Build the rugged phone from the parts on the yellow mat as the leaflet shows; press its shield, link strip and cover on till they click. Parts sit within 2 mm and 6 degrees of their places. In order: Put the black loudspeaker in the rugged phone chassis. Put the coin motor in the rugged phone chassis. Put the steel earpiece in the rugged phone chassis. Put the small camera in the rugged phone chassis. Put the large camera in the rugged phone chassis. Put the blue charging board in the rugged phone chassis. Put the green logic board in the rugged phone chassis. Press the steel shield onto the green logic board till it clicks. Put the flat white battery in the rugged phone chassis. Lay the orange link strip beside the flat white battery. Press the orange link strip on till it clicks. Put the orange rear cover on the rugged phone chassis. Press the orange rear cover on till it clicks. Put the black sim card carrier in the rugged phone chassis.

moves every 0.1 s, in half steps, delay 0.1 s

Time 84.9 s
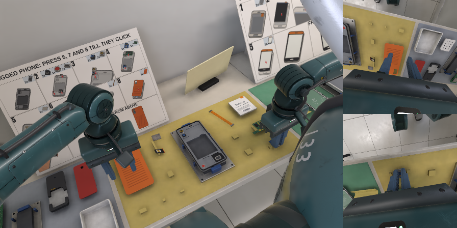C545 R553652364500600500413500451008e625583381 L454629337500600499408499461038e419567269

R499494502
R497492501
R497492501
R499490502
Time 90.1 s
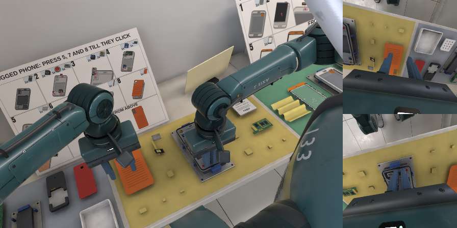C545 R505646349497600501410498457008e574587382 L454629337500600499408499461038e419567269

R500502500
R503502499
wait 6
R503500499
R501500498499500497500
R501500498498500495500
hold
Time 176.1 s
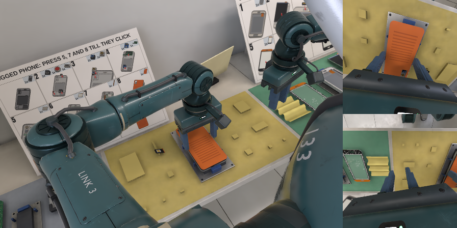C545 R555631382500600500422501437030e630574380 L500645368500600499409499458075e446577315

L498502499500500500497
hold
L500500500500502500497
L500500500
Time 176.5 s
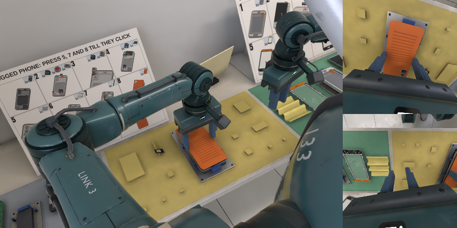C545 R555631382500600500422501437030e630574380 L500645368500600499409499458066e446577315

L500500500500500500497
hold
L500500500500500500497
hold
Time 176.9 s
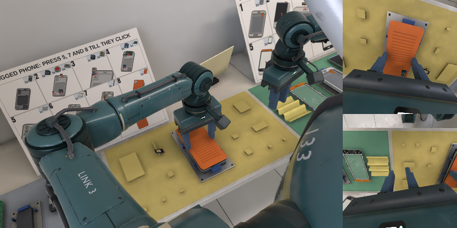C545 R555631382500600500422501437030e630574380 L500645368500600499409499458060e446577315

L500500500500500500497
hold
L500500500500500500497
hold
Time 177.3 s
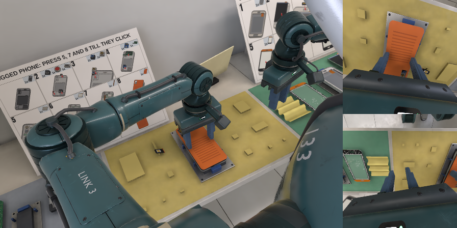C545 R555631382500600500422501437030e630574380 L500645368500600499409499458054e446577315

L500500500500500500497
hold
L500500500500500500497
hold
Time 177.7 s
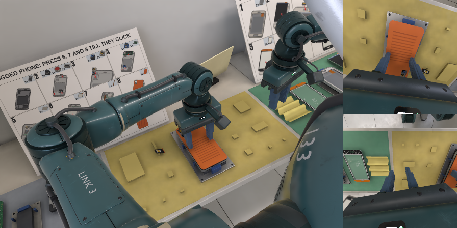C545 R555631382500600500422501437030e630574380 L500645368500600499409499458048e446577315

L500500500500500500497
hold
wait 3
L501502498
L500504500
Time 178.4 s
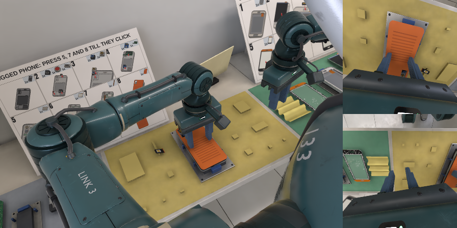C545 R555631382500600500422501437030e630574380 L500645368500600499409499458045e446577315

L500506500
L500506500
L500506500
hold
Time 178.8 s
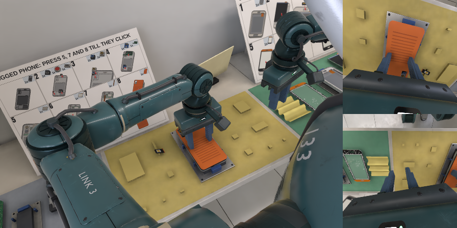C545 R555631382500600500422501437030e630574380 L500646368500600499409499458045e446578315

L498504499
L498506499
L498508499500502500500
L498510499
L498514499
hold
L499516497
L498518499
hold
L498520499
hold
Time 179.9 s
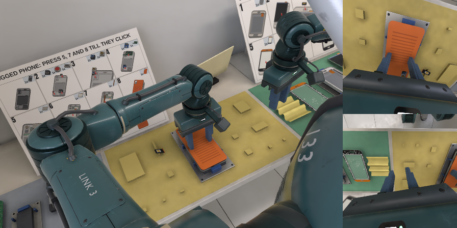C545 R555631381500600500422501437030e630574380 L500647368500600499409500459045e446578315

hold
hold
L498522499
L497524501
L497526501
L497528501
L499530502
L499532502
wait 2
L499528502
L501522503
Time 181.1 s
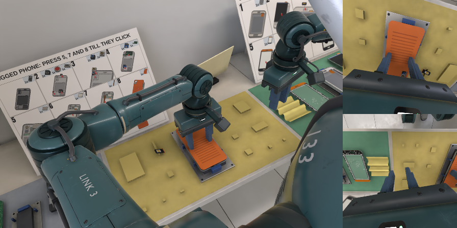C545 R555631381500600501422501437030e630574380 L500647368500600499409500459045e447578315

L499516502
L499508502
L499500502
L497492501
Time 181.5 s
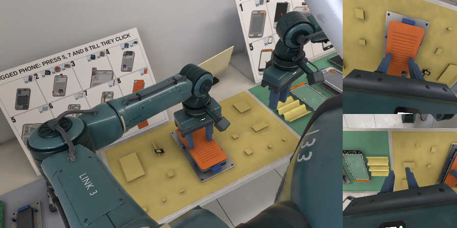C545 R555631382500600500422501437030e630574380 L500647368500600498409500459045e447578315

L498486499
L500486500
L500492500
Le501492503
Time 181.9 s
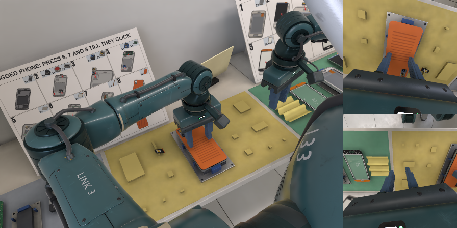C545 R555631382500600500422501437030e630574380 L500644368500600499409500459045e446577315

hold
hold
L500502500501498498507
L499502502500498500521
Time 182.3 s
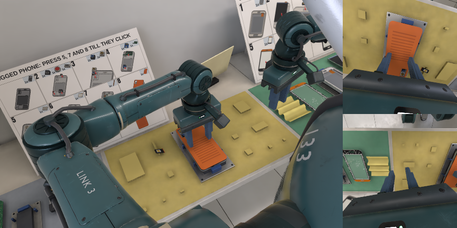C545 R555631382500600500422501437030e630574380 L500644368500600499409500459045e446576315

L499502502
L501502503500500500523
hold
L502504501500498500513
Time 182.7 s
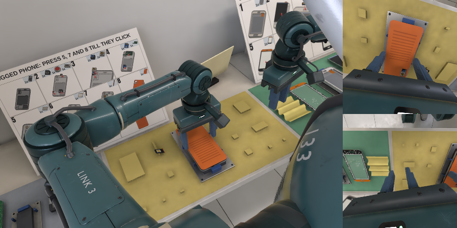C545 R555631382500600500422501437030e630574380 L500644368500600499409500458079e446576315

hold
hold
L500502500
hold
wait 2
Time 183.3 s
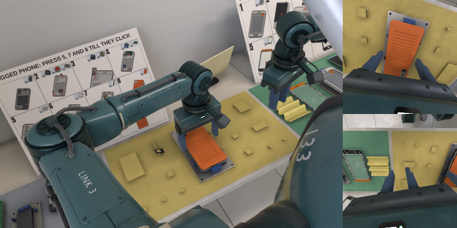C545 R555631382500600500422501437030e630574380 L500645368500600499410500457088e446577315

L500502500
L500504500
L498506499
L498506499
L500506500
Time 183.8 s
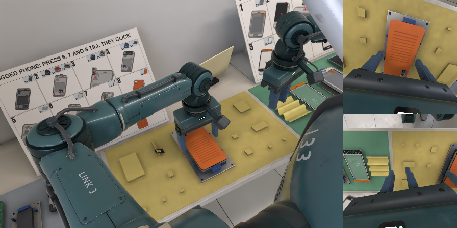C545 R555631382500600500422501437030e630574380 L500646368500600499410500457088e446577315

hold
L500502500
L500502500
hold
hold
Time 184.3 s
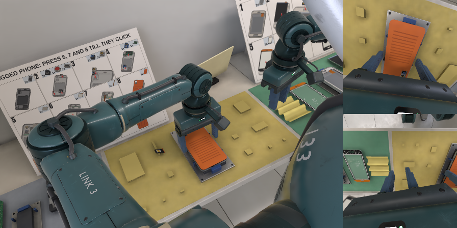C545 R555631382500600500422501437030e630574380 L500647368500600499410500457088e447578315

L500500500500500500497
L500500500500500500496
hold
L500500500500500500497
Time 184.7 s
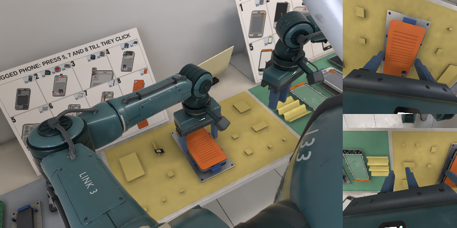C545 R555631382500600500422501437030e630574380 L500647368500600499410500457084e447578315

hold
L500500500500500500497
hold
L500500500500500500497
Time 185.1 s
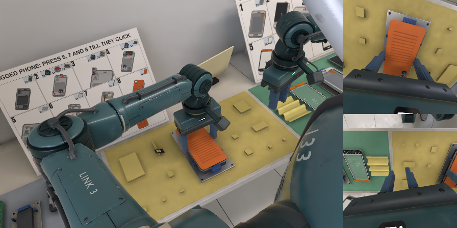C545 R555631382500600500422501437030e630574380 L500647368500600499410500457078e447578315

hold
hold
L500500500500500500496
L500500500500500500509
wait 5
L500498500
hold
hold
L501498498500500500497
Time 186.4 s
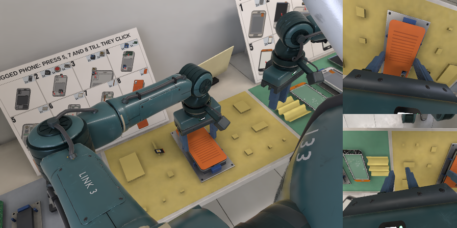C545 R555631382500600500422501437030e630574380 L500647368500600499410500457076e446578315

hold
L500498500500500500497
L500500500
L500500500500500500497
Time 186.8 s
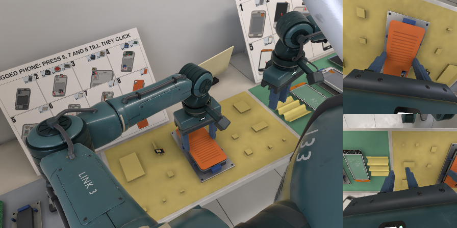C545 R555631382500600500422501437030e630574380 L500646368500600499410500457070e446578315

hold
L500498500
L500494500
L501490503
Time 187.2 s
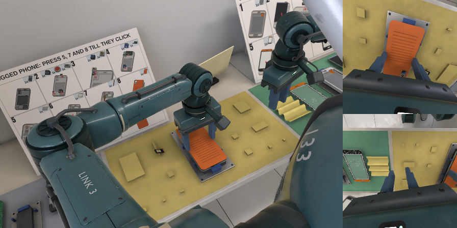C545 R555631382500600500422501437030e630574380 L500646368500600499410500457067e446577315

L501490503
L500488500
L498486499
L494486498500496500497
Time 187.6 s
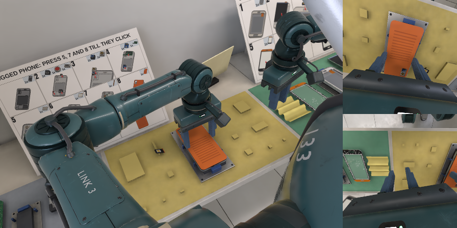C545 R555631382500600500422501437030e630574380 L500643368500600499410500457067e446576315

L490490498500484500500
L484492498500474500497
L479496499500468500496
L478498501500464500500
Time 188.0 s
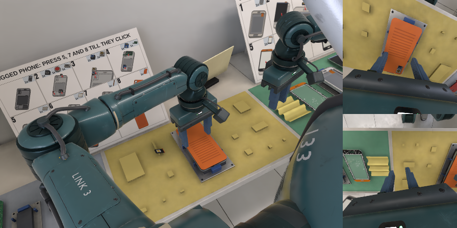C545 R555631382500600500422501437030e630574380 L497641368501600499416500445060e445575314

L476502502500464500497
L476502502500464500500
L476500502500464500497
L476498502500464500500e489496490
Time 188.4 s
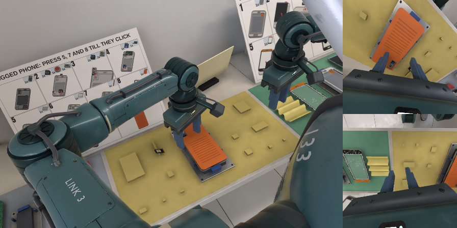C545 R555631382500600500422501437030e630574380 L491641368501600499437500422054e442576311

L474500501500462500497e489496490
L474500501500464500500e489496490
L475500499500464500497
L475498499500464500500
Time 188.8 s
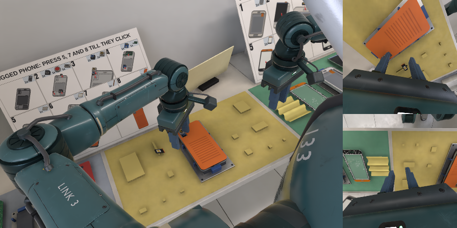C545 R555631382500600500422501437030e630574380 L485641368501600499458500409048e440576309

L475500499500464500497
L474500501500464500500
L474500501500464500497
L477500500500464500500
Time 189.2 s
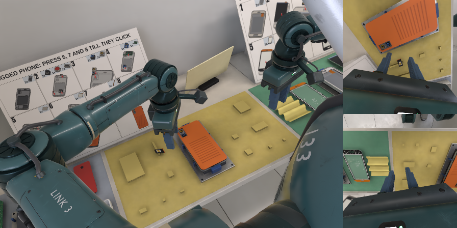C545 R555631382500600500422501437030e630574380 L479641367502600500488500401042e437576306

L478500502500464500497
L480504503500466500500
L484510503500468500497e497500497
L489518502500470500500e500502500
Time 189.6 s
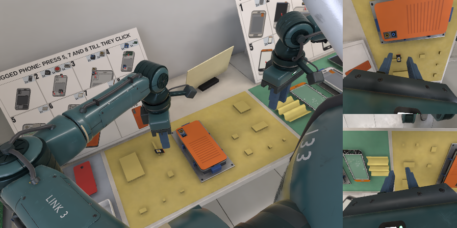C545 R555631382500600500422501437030e630574380 L474642367502600500514500401036e436577304

L493524502501474498497
L496528500501478498500
L495526502501480498497
L497522501500484500500
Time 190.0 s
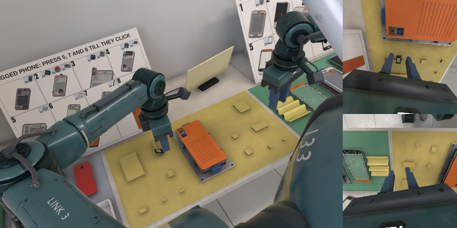C545 R555631382500600500422501437030e630574380 L473648367503600501532500405030e436579303

L499518502500486500497
L499514502500488500500
L500512500501490498500
L500508500501494498500
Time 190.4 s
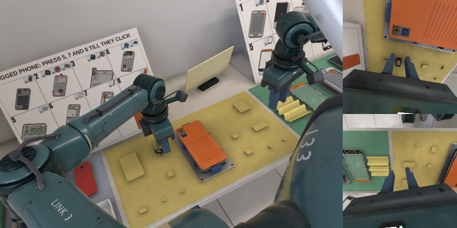C545 R555631382500600500422501437030e630574380 L473651368503600501540500408027e436581304

hold
L500500500
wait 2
L501502498
L501504498500498500497
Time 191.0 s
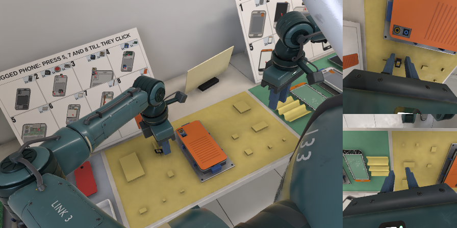C545 R555631382500600500422501437030e630574380 L473651367504600501541500409027e436582303

L500506500
L497508501
L497508501
L500508500
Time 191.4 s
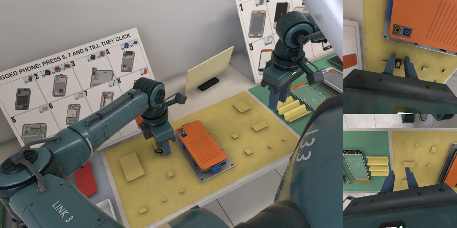C545 R555631382500600500422501437030e630574380 L472653367504600501542500409024e436583303

L500506500
L499506502
hold
hold
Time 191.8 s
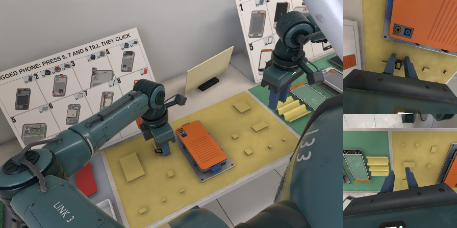C545 R555631382500600500422501437030e630574380 L472654367504600501542500409024e436583303

hold
L500502500500502500497
hold
L500502500500500500497
hold
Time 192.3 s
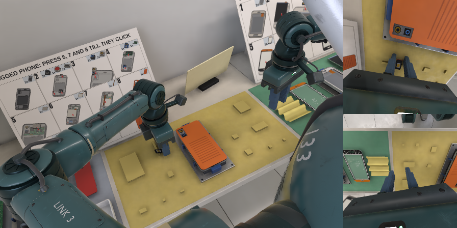C545 R555631382500600500422501437030e630574380 L472654368503600501542500409021e436583303

L502502501500500500497
hold
L500502500500500500497
hold
hold
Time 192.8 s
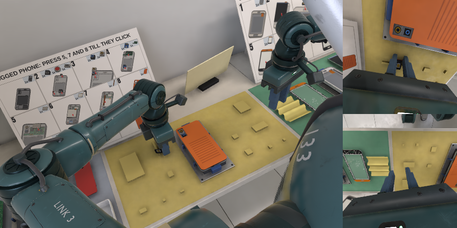C545 R555631382500600500422501437030e630574380 L472654368503600501542500409016e436583303

hold
L502500501
L502496501
L502492501
L502486501
L502482501
L501476503
